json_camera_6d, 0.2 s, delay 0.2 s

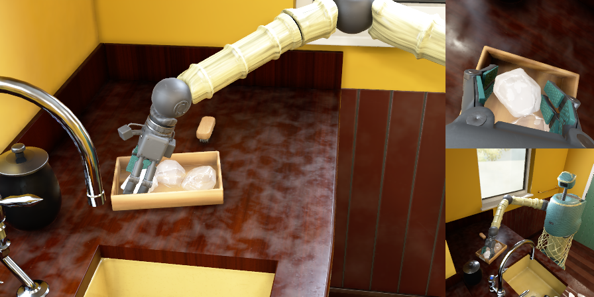R -201 76 1501, -39 80 44, -6 -50 86, 88. Camera 857, -3 -86 -51
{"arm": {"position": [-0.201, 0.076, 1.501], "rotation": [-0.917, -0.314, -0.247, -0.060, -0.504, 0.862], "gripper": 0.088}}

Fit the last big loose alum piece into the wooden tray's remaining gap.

{"arm": {"position": [-0.202, 0.077, 1.501], "rotation": [-0.917, -0.314, -0.245, -0.059, -0.501, 0.863], "gripper": 0.098}}
